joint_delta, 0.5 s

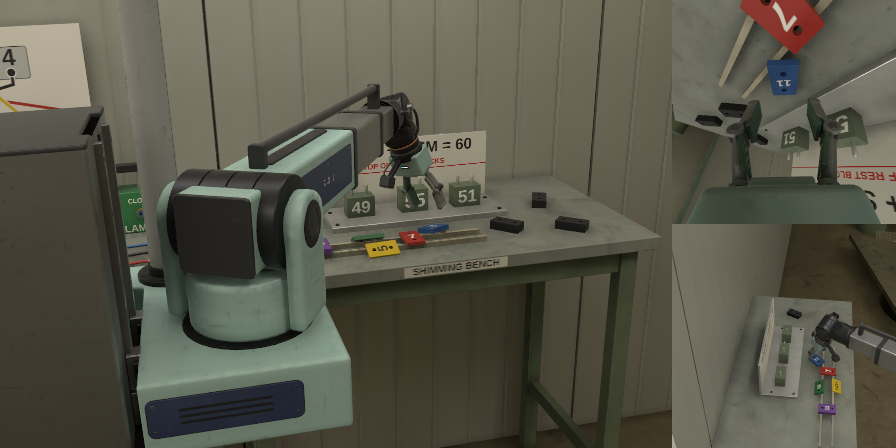R joints -60 89 163 88 -16 -71 21, 497 642 76, 38 13 -92, -63 76 -15, 56. Torso joints 647. Base. Camera -3 -839 578, 18 93 -33, 98 -21 -4

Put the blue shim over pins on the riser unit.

R508470506507499531501500
